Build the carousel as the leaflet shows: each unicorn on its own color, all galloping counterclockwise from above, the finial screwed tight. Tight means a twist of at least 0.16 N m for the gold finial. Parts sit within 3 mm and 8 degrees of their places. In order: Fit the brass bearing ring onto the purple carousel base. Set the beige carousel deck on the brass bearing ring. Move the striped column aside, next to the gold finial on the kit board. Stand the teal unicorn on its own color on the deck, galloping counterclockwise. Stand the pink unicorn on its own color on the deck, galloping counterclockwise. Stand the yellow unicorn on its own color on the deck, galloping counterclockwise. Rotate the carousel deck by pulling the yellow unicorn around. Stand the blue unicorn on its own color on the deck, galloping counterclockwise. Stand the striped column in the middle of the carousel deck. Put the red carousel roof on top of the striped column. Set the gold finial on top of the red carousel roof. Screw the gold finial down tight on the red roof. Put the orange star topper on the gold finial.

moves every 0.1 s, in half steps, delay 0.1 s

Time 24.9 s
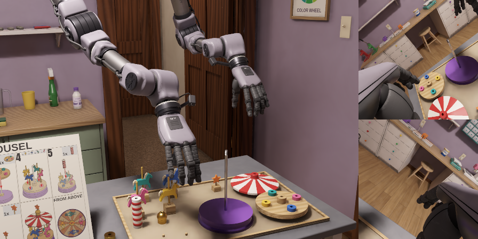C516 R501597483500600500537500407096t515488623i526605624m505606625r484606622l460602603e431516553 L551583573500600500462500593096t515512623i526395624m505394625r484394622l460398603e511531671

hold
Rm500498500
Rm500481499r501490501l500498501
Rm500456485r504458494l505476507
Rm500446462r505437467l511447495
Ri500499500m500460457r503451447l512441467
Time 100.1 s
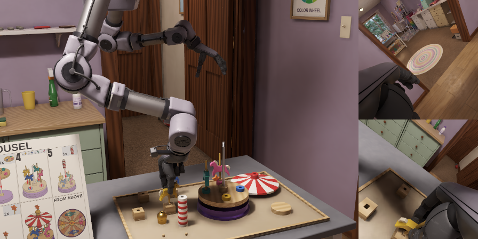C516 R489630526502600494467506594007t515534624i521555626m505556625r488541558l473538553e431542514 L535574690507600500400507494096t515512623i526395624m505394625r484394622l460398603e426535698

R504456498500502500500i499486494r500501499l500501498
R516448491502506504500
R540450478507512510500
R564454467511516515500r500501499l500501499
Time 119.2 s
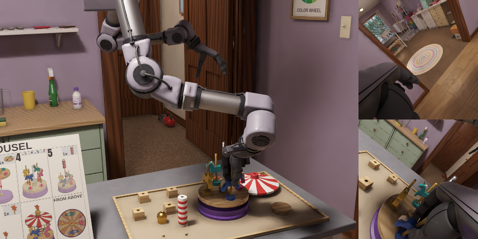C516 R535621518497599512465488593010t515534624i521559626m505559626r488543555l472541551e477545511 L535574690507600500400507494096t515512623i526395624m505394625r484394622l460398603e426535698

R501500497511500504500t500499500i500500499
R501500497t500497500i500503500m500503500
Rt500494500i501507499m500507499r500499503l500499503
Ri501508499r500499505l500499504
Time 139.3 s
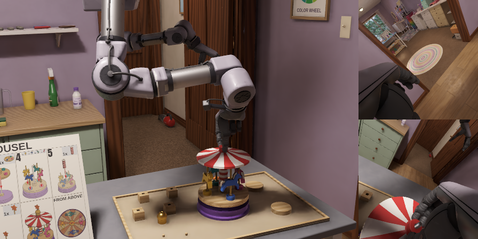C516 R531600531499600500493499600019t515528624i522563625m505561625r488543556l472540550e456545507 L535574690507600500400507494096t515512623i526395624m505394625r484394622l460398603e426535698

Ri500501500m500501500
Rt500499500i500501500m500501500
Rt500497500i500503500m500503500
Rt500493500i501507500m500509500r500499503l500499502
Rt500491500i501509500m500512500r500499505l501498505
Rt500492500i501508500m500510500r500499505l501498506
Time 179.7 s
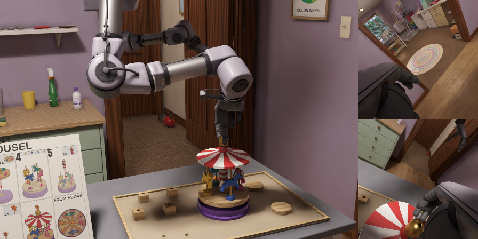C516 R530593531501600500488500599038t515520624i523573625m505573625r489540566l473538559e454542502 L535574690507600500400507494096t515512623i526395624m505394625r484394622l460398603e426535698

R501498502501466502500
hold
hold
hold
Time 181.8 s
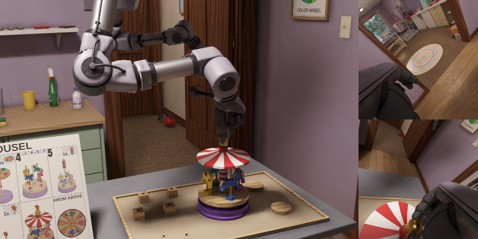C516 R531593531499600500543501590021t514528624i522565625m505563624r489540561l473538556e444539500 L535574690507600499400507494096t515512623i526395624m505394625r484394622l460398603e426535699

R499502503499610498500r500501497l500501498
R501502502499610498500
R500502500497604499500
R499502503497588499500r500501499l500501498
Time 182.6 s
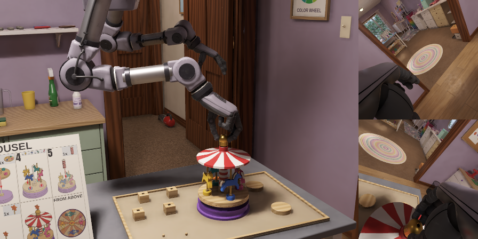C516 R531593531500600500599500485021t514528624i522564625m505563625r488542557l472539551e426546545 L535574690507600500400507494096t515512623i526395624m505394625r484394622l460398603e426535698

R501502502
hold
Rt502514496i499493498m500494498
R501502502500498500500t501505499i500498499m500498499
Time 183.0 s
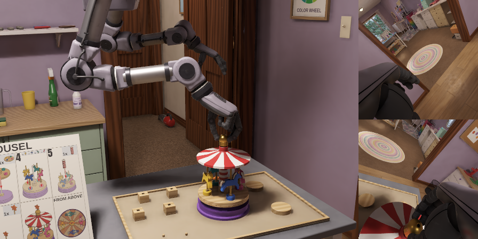C516 R531593531500600500599500484021t514528624i522564625m505563625r488543556l472540551e427546546 L535574690507600500400507494096t515512623i526395624m505394625r484394622l460398603e426535698

R500502500500494500500t500499500i500501500m500501500
R500502500500492500500
R500502500500490500500i500501500m500501500
R499502503500474500500t500499500i500501500m500501500
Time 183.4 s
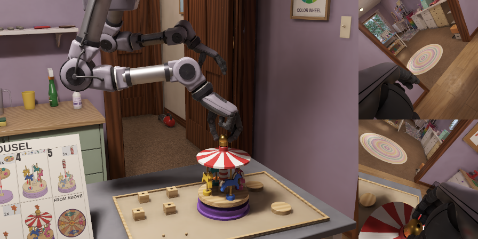C516 R531593531500600500599500488025t514525624i522566625m505564625r488543556l472540551e427546544 L535574690507600500400507494096t515512623i526395624m505394625r484394622l460398603e426535698

R500500500500452500500t500497500i500503500m500503500
R499500498500426500500t500494500i501506500m500508500r500499503l500499502
R499500498501402502500t501495500m500508500r500498506l500499504
R500498500503394501500t501498500m500505500r500497506l500499504
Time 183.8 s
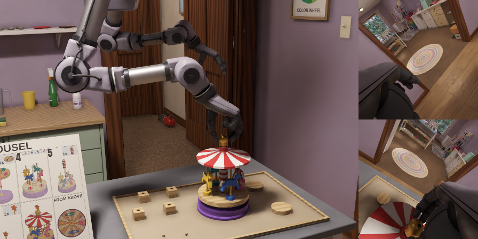C516 R530593531500600499595501531034t514521624i523570625m505570625r488542558l472539552e427545529 L535574690507600500400507494096t515512623i526395624m505394625r484394622l460398603e426535699

R500498500503392501500r500499506l500499505
R500498500503392501500r500500504l500499504
R502498499503390501500r500500503l500499504
R502498499503392501500
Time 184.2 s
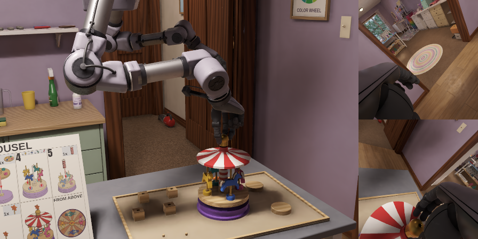C516 R530593531500600499544501590037t515520624i523572625m505573625r489540565l473538558e440539502 L535574690507600500400507494096t515512623i526395624m505394625r484394622l460398603e426535698

R500498500503396501500r500500501
R500498500501412502500
R502498499501434502500
R500500500502464504500
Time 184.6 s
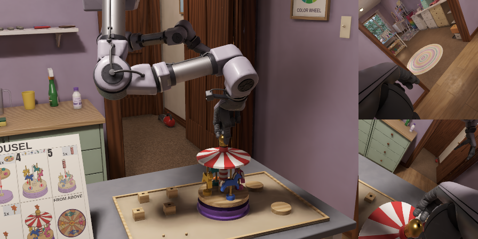C516 R530593531501600500477500597037t515520624i523572625m505573625r489540566l473538559e457544505 L535574690507600500400507494096t515512623i526395624m505394625r484394622l460398603e426535698

hold
R500500500
R502500499498500501500
hold
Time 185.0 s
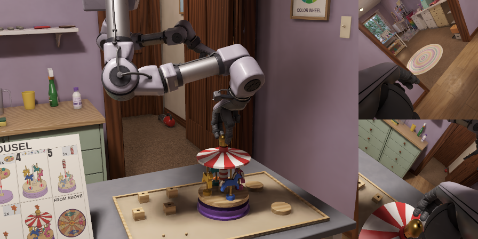C516 R530593531500600500467499594037t515520624i523572625m505573625r489540566l473538559e462545508 L535574690507600500400507494096t515512623i526395624m505394625r484394622l460398603e426535698

hold
R498498501500502500500t500501500m500499500
Rt500504500i500496500m500496500
R500498500500504500500
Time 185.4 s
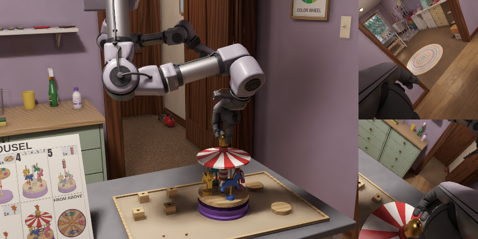C516 R530593531500600500468500595036t515521624i523572625m505573625r489540566l473538559e462546508 L535574690507600500400507494096t515512623i526395624m505394625r484394622l460398603e426535698

Rt500504500m500496500
R500500500500504500500t500503500i500496500m500496500
R500500500500504500500t500503500m500496500
R500500500500504500500t500499500i500496500m500496500
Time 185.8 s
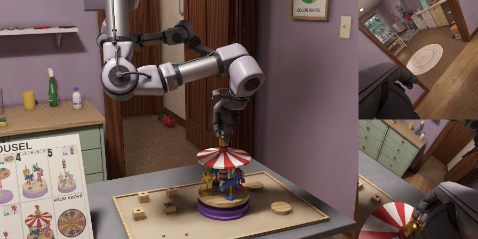C516 R530593531500600500470500596027t515525624i522567625m505567625r489540566l473538559e462545508 L535574690507600500400507494096t515512623i526395624m505394625r484394622l460398603e426535698

R500500500500504500500i500496500m500496500
Ri500501500m500496500
R500502500500506500500t500501500i500501500m500501500
R500502500500524500500t501508499i500497499m500498499r500500499l500500499
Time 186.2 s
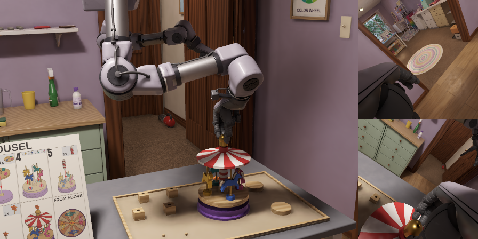C516 R530593531499600500473500596026t515524624i522565625m505564625r489540566l473538559e461545507 L535574690507600500400507494096t515512623i526395624m505394625r484394622l460398603e426535698

R500502500499548498500t501514497i499493499m500495498r500500497l500500497
R499502498499574498500t501512497
R498502501500596500500t502512497i499494498m500495498r500500497l500500498
R498502501500606500500t502514497i499492498m500494498r500500497l500500498
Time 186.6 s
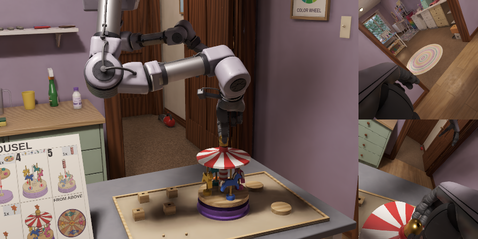C516 R531593531499600499515501599022t514527624i522565625m505563625r489540563l473538557e453542501 L535574690507600499400507494096t515512623i526395624m505394625r484394622l460398603e426535699

R498502501501608497500t503516496i499492497m500493497l500500498
R498502501501608497500t503518495i499491497m500492497r500500497l500500498
R501502502499608498500l500501498
R501502502499608498500r500501497l500501498
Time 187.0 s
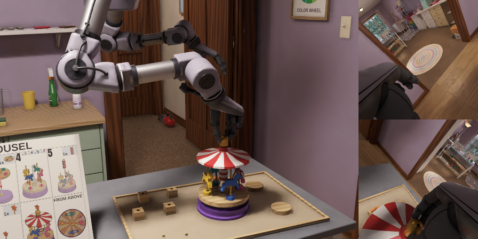C516 R531593531499600500581501558021t514527624i522564625m505563624r489540560l473538554e434540507 L535574690507600500400507494096t515512623i526395624m505394625r484394622l460398603e426535699

R501502502497604499500m500493497l500501498
R499502503497588499500
R499502503497562499500t504518495r500501499l500501498
R500502500497536499500
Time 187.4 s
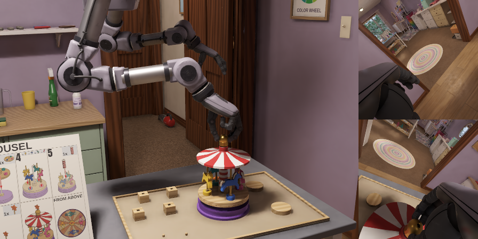C516 R531593531500600501600500494021t513527624i522564625m505563624r488541557l473539552e426546538 L535574690507600500400507494096t515512623i526395624m505394625r484394622l460398603e426535698

hold
Rr500501499l500501500
hold
Rt503513496i499493498m500495498
R501500502500498500500t501505499i500498499m500498499
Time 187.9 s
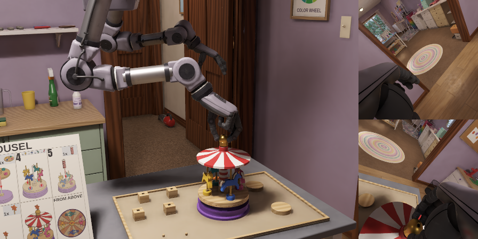C516 R531593531500600500599500484021t514527624i522564625m505563624r488543556l472540551e427546546 L535574690507600500400507494096t515512623i526395624m505394625r484394622l460398603e426535698

R501502502500496500500t500499500i500501500m500501500r500499501l500499500
R501502502500494500500
R498500501500490500500i500501500m500501500
R498500501500472500500t501500500i500501500m500501500
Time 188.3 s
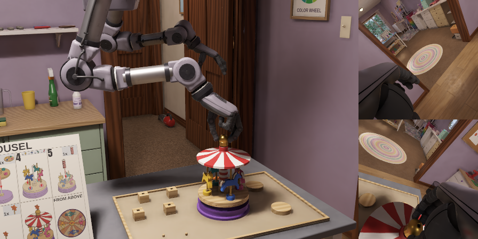C516 R531593531500600499599500488025t514525624i522565625m505564625r488542557l472540551e427546545 L535574690507600500400507494096t515512623i526395624m505394625r484394622l460398603e426535698

R500502500500452500500t500497500i500503500m500503500
R500500500501426502500t500494500i501506500m500508500r500499503l500499502
R500500500503402501500t500494500r500499505l500499504
R501498497503392501500t501498500r500499506l500499506
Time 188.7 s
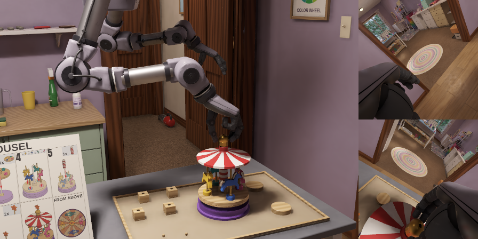C516 R531593532500600499595501531034t514521624i523570625m505570625r488541559l473539552e427545530 L535574690507600500400507494096t515512623i526395624m505394625r484394622l460398603e426535699

R499498498503392501500r500499505l500499505
R501498502503390501500r500500504l500499504
R502498499503390501500
R500498500503392501500
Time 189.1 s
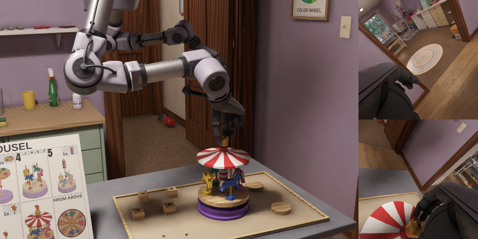C516 R530593531500600499544501590037t515520624i523572625m505573625r489540565l473538558e440539502 L535574690507600500400507494096t515512623i526395624m505394625r484394622l460398603e426535699

R500498500503396501500i500501500r500500501l500500501
R502498499503412501500
R503498501501438502500
R500500500499466503500
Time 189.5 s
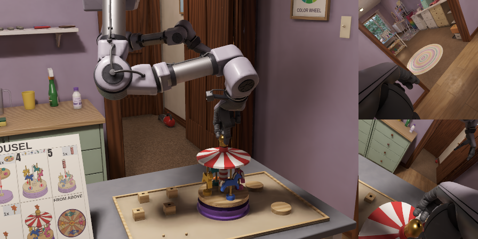C516 R530593531501600500477500597038t515520624i523573625m505573625r489540566l473537560e458544505 L535574690507600500400507494096t515512623i526395624m505394625r484394622l460398603e426535698

hold
hold
R500498500500500500500
hold
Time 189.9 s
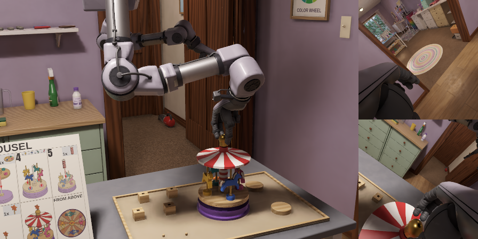C516 R530593531500600500468500595038t515520624i523573625m505573625r489540566l473538560e462546509 L535574690507600500400507494096t515512623i526395624m505394625r484394622l460398603e426535698

Rt500501500m500499500
Rt500504500i500497500m500496500
R502498499500502500500t500504500
R502498499500504500500t500504500i500497500m500496500
R500498500500504500500t500503500i500497500m500496500
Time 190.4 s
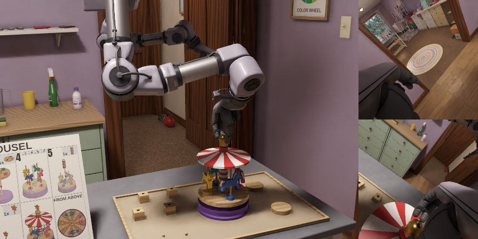C516 R530593531500600500468500595032t515523624i523571625m505570625r489540566l473538560e462545508 L535574690507600500400507494096t515512623i526395624m505394625r484394622l460398603e426535698

R498500501500504500500t500503500m500496500
R500500500500504500500t500503500i500497500m500496500
R500500500500504500500t500499500i500497500m500496500
R500500500500504500500t500498500m500496500
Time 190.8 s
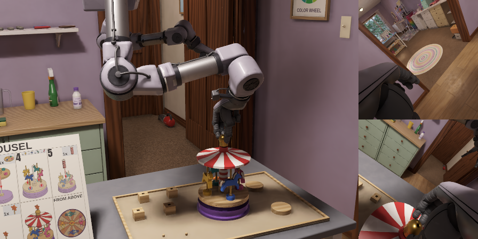C516 R530593531500600500471500596026t515526624i522568625m505565625r489540566l473538560e461545507 L535574690507600500400507494096t515512623i526395624m505394625r484394622l460398603e426535698

Ri500497500m500496500
R500502500500506500500i500497500m500501500
R500502500500524500500i500497500
R499502498500548500500t500505499i500499500m500498499
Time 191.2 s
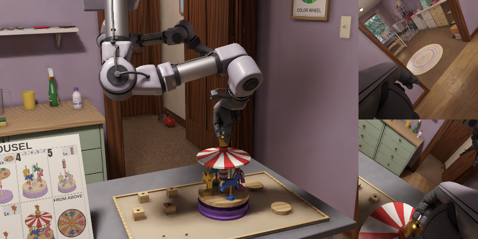C516 R530593532500600500474500597025t515524624i522565625m505563625r489540566l473538560e460545507 L535574690507600500400507494096t515512623i526395624m505394625r484394622l460398603e426535699

R499502498500574500500t501512498i500497499m500494498r500500497l500500498
R500502500500596500500t502519496i499493498m500490497
R500502500499606498500t502519495i499491497m500489496r500500497l500500497
R500502500499608498500t502519494i499490497m500489496r500500497
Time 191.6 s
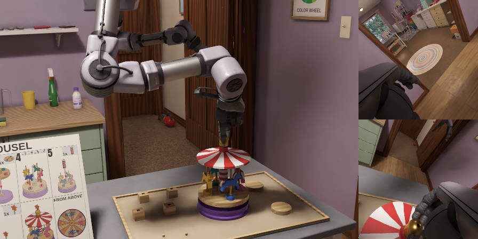C516 R531593531499600500525501597022t515527624i522564625m505563625r489540564l473538558e448540500 L535574690507600499400507494096t515512623i526395624m505394625r484394622l460398603e426535699

R500502500499608498500l500500498
R498502501499608498500m500489496r500500497l500500498
R498502501499608498500r500500497l500500498
R500502500499604498500
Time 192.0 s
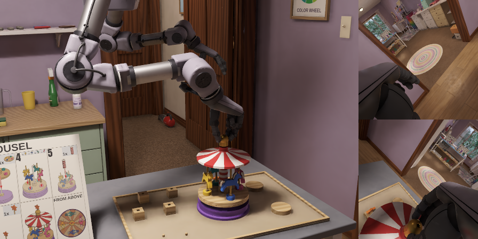C516 R531593531499600500587501550021t515527624i522564625m505563625r489540561l473538555e431542514 L535574690507600500400507494096t515512623i526395624m505394625r484394622l460398603e426535699

R498502501497586499500r500501497l500501498
R499502503497564499500
R499502503498534501500
Rr500501499l500501498
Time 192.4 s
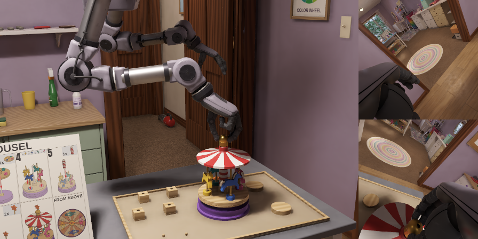C516 R531593531501600501599500489021t514527624i522564625m505562625r488541557l473538553e426546543 L535574690507600500400507494096t515512623i526395624m505394625r484394622l460398603e426535698

hold
Rt503516496i499492498m500490496r500501499
R498502501t502510498i500495499m500493498
R498502501500498500500t501503499i500498499m500498499
